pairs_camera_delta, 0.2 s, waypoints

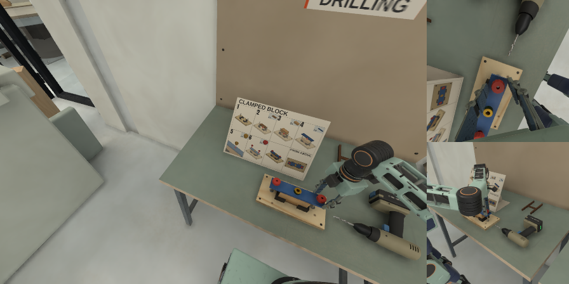R 426 216 692, 0 65 76, 15 75 -64, 52. Base. Head 26 49. Camera 776, 0 -66 -75

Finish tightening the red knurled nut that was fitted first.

rotation rx=+0.1 ry=+0.1 rz=+0.0 grip=-31 | base forward=+0 left=+0 turn_left=+0.0
